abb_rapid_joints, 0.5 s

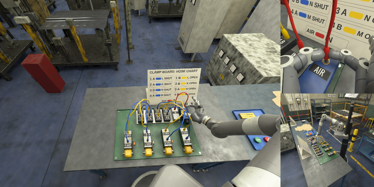R joints 16 65 20 108 83 59 -100, 613 266 86, 31 88 -35, 94 -33 0, 6, tips 0 -17 157, 30 99 175, 0 12 159, -30 94 176. Torso joints 892. Base. Head 39 52. Camera -2 204 895, 48 39 -78, 63 -77 0
MoveAbsJ [15.7,65.4,20.2,107.7,82.6,58.9,-100.2], vmax, fine, tool0;
g_MoveTo 5.8;
Set_thumb [0.0,-17.4,157.0];
Set_index [30.3,99.5,174.9];
Set_middle [0.0,11.7,159.4];
Set_ring [-30.3,94.4,176.0];
Set_torso [892.2];
Set_base [0.0,0.0,0.0];
Set_head [39.4,51.6];

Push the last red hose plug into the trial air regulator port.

MoveAbsJ [16.5,65.6,19.8,107.9,81.6,59.4,-100.5], vmax, fine, tool0;
g_MoveTo 0.0;
Set_thumb [0.0,-6.4,151.0];
Set_index [30.3,99.3,174.9];
Set_middle [0.0,-6.3,148.4];
Set_ring [-30.3,95.4,176.0];
Set_base [0.3,0.0,0.0];
Set_head [39.2,51.6];
